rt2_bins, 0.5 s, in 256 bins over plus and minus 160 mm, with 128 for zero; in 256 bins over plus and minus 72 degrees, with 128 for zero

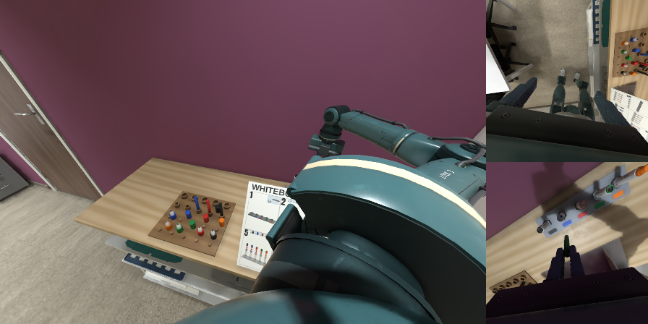R 163 -666 228, 1 1 -100, -99 -11 -1, 12. L 393 140 443, 0 0 -100, 0 -100 0, 110. Base. Head -52 36. Camera 83 -69 625, 50 -64 -59, -79 -62 0

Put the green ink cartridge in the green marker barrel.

0 47 60 136 128 128 128 237 128 128 128 128 128 128 0 128 128 128 128 128
